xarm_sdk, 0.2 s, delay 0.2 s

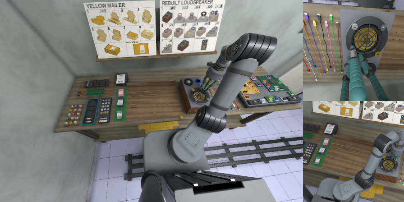R 466 -302 992, -1 0 -100, -70 71 0, 35. Base. Camera 8 162 1614, 52 -5 -85, -10 -100 0
arm.set_servo_cartesian([466.1, -302.3, 992.0, 179.9, -0.5, -135.4])
arm.set_gripper_position(230)
base.move(0.0, 0.0, 0.0)

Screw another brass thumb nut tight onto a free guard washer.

arm.set_servo_cartesian([466.4, -302.8, 992.1, 179.6, -0.2, -85.1])
base.move(0.0, -0.2, 0.0)
